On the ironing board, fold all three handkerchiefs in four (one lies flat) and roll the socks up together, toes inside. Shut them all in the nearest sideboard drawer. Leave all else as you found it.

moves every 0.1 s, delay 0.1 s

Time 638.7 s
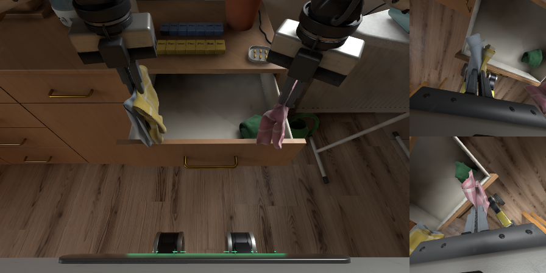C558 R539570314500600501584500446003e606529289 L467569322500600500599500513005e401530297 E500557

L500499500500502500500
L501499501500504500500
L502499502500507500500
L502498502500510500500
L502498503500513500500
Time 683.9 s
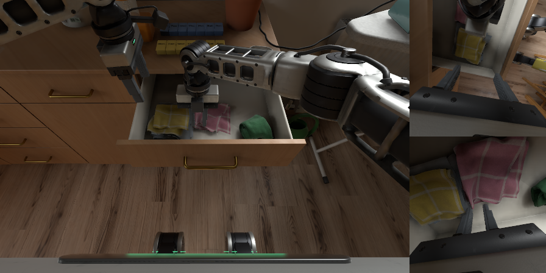C558 R496624341500599485600500498024e550551305 L463584340508600500500500400076e401535296 E500557

R515499495498503500500
R515499495498503500500
R514500495498503500500
R514500495498503500500
R512501495498503500500
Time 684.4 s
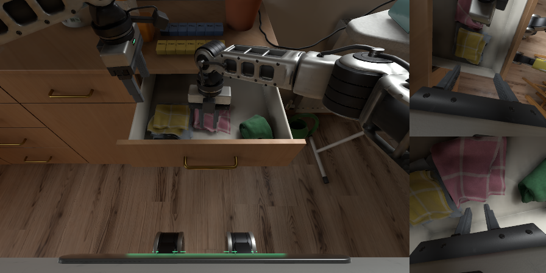C558 R504623339498598482600500492028e559551305 L463584340508600500500500400076e401535296 E500557

R512503495498504500500
R511504496498504500503
R509504497498503500500
R506503498499502500500
R504502498499501500500
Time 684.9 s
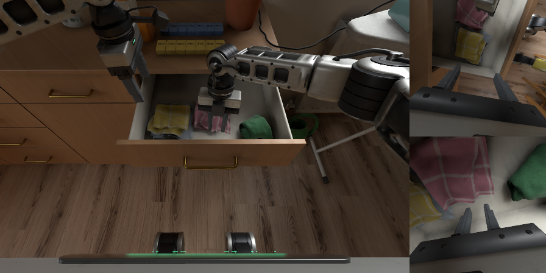C558 R510625336497598478599500486028e565552304 L463584340508600500500500400076e401535296 E500557

hold
hold
hold
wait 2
R501501501
R502501501
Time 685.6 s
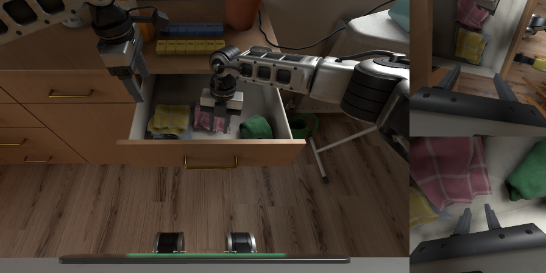C558 R511625336497597478599500485031e566552304 L463584340508600500500500400076e401535296 E500557

R504502502
R505503503
R506504503
R505505502
R505506502
